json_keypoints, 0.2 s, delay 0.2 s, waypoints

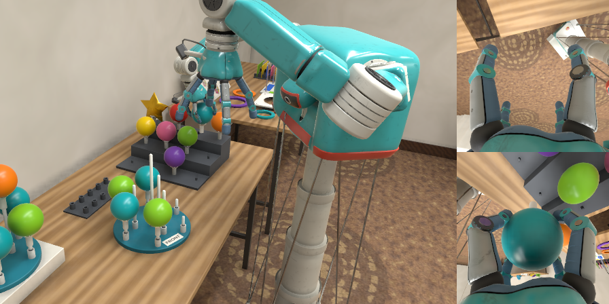R 299 -456 1025, -36 -9 -93, -45 -85 26, 81, tips 0 -49 123, 49 0 123, 0 45 123, -46 0 123. L 439 331 1323, 0 0 -100, 0 -100 0, 126, tips 0 73 123, 73 0 123, 0 -73 123, -73 0 123. Base. Camera 622 1058 1602, -25 -87 -43, -97 25 7
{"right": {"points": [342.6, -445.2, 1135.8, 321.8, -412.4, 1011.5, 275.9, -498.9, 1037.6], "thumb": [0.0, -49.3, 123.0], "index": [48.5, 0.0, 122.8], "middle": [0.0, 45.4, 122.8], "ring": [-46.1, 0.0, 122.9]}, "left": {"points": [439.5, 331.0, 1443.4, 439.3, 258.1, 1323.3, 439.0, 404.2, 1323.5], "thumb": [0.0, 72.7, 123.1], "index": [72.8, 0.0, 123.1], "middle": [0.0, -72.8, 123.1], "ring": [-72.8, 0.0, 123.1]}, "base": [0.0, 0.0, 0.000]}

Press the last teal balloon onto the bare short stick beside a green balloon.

{"right": {"points": [373.3, -360.7, 1130.7, 361.9, -326.7, 1008.1, 295.2, -378.5, 1031.2], "thumb": [0.0, -35.9, 121.4], "index": [26.8, 0.0, 119.9], "middle": [0.0, 24.8, 119.0], "ring": [-24.6, 0.0, 119.1]}, "left": {"points": [440.0, 330.9, 1443.8, 439.9, 257.8, 1323.8, 439.8, 403.9, 1323.8]}, "base": [0.2, 0.0, 0.000]}
